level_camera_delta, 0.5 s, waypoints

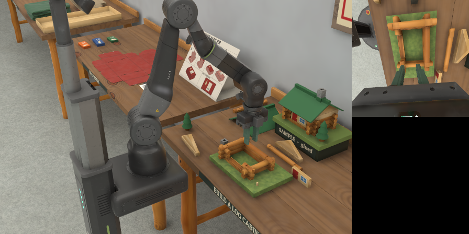R 242 877 1324, -1 100 -1, 86 2 50, 29. Base. Camera 1036, -2 50 87, 100 4 0

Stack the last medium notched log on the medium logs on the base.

R556493671497501505500 B500500500
